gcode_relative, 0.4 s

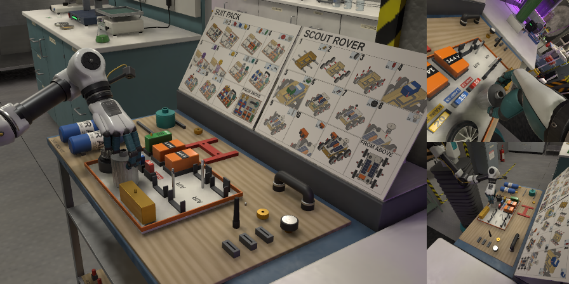R 433 -337 67, -2 0 -100, -18 -98 0, 52, tips 15 12 124, 24 80 126, 6 79 125, -10 43 56, -22 42 51. Base. Camera -200 -1060 535, 73 54 -42, 59 -80 0

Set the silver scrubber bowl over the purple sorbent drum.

G91 G1 X-0.2 Y-0.3 Z-0.7 A-0.1 B0.0 C2.0 S54.5
M100 (thumb) -1.4 -24.1 3.2
M100 (index) 0.9 14.1 1.7
M100 (middle) 0.0 13.0 2.4
